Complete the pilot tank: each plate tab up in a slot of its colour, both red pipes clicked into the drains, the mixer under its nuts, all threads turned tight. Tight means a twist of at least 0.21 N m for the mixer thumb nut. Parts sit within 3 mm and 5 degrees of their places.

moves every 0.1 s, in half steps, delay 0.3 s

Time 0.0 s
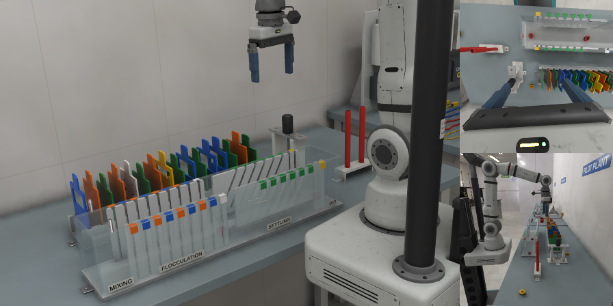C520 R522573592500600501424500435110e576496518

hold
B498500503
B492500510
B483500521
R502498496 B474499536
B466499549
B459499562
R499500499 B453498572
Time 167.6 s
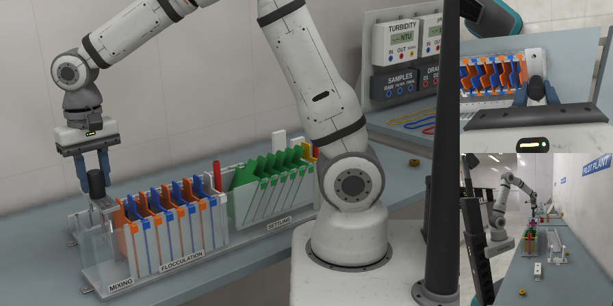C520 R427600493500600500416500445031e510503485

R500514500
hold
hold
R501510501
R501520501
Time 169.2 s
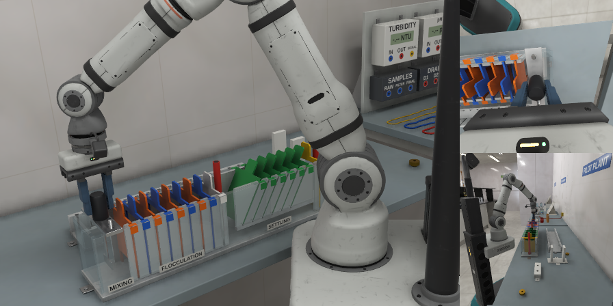C520 R426612493499600501416499445040e505505485

R506424503501498501511
R526418522501494501500
R553438544500488500500
R575468565499482499500
R586488574499480499500
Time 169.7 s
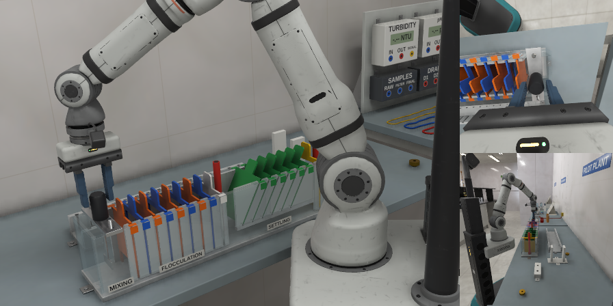C520 R427602494498600501417499445046e512502485

R591498577500478500500
R592500578500478500500
R592500578500478500500
R592500578501478499500
R592500578501478499500
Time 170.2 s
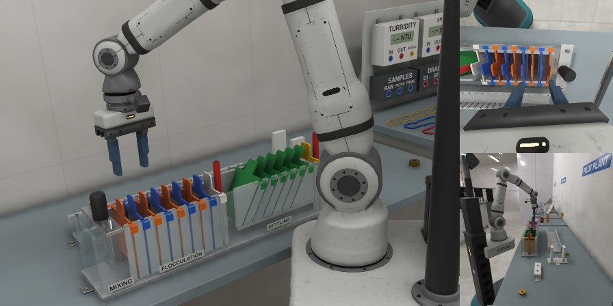C520 R447597510498600500427499432050e529497487

R592500578501480499500
R591500579501480499500
R591500579501478499500
R592500578501478499500
R594500580501478499500
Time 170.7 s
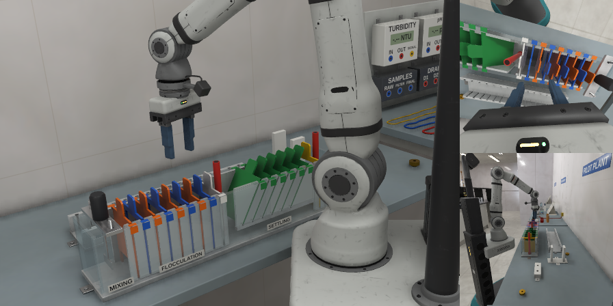C520 R470597530498600500440499420050e542496486

R595500578501478499500
R595502575501478499500
R599500570501478499500
R602500564501478499500
R606500560501478499500
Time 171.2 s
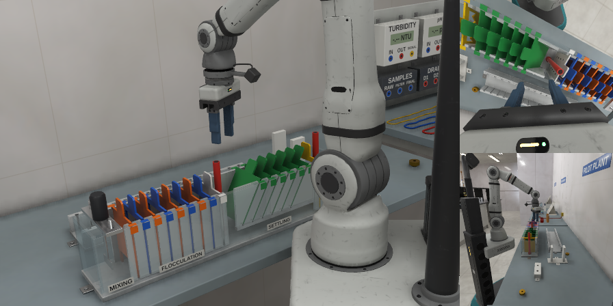C520 R493597549498600500457499410050e546496485

R609502555501478499500
R611500551500478497500
R611500551500480497500
R609500555501480499500
R608502559501478499500
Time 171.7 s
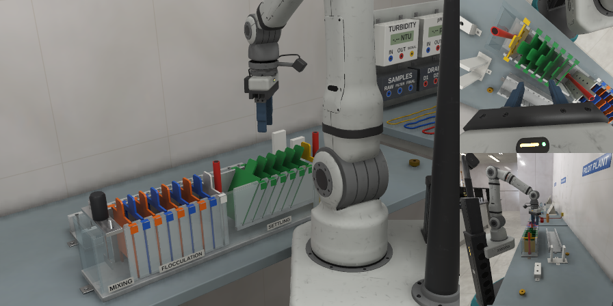C520 R520597564498600500475499403050e546496486

R606508560501478499500
R603514563501478499500
R600524563501478499500
R599536561500478497500
R596548561500478497500
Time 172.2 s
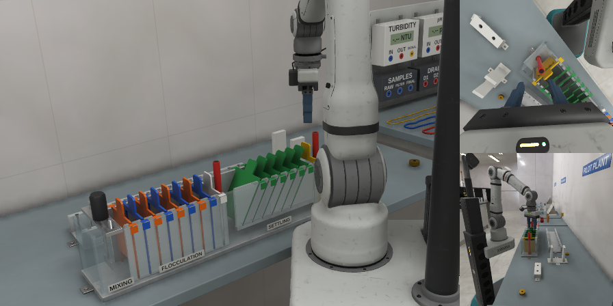C520 R547597577498600500493499400050e548497497

R592556560501478499500
R592562557501478499500
R591564555501478499500
R589564557501478499500
R589562557501478499500
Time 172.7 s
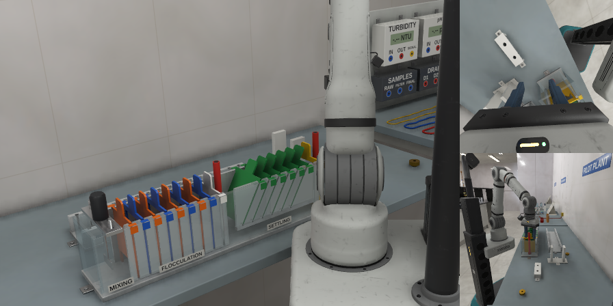C520 R571608592499600499512499401050e556502517

R589562557501478499500
R589564557501478499500
R589564557501478499500
R588562555501480499500
R576554548501482499500
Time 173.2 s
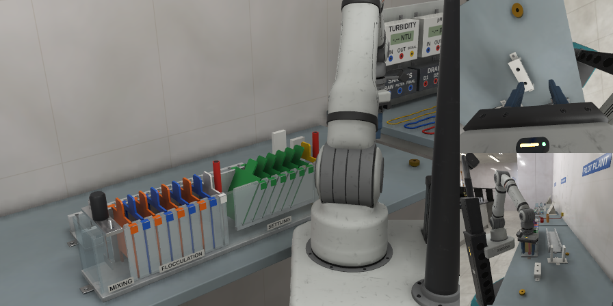C520 R593623606499600499531500405050e568514536

R558544537501486499500
R531524523
hold
hold
R500500500
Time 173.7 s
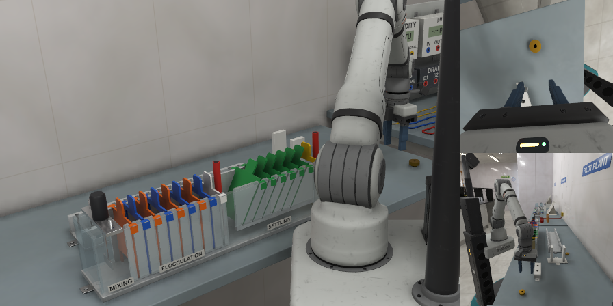C520 R611636617499600499545500411050e579527548

hold
R508508503
R522518510
R542532516
R554542521
